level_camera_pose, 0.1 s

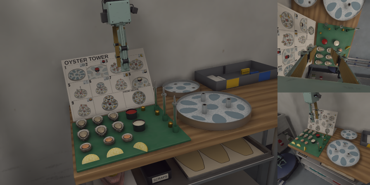R -89 240 913, 0 100 0, 30 0 -95, 68. Base. Camera 505, -3 38 92, 100 9 0
R478560478500600500530500405068 B500500500

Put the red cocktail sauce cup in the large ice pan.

R479576478500600500530500405068
